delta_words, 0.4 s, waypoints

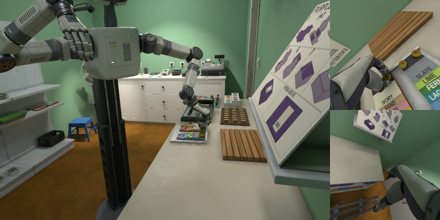R -283 35 776, 0 100 0, 64 0 -77, 96, tips 15 -12 123, 21 106 124, 4 106 125, -13 107 122, -28 104 102. L 212 501 1271, 0 100 0, -95 0 32, 18, tips 15 -29 125, 24 -60 126, 6 -62 125, -10 -43 56, -22 -42 51. Base. Camera 559, -1 29 96, 100 5 0

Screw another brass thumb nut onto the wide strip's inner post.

R right 0 L down 1 away 1 cw 56 close 15t501487496i498507498m500505498r500500500l500500500 B500500500
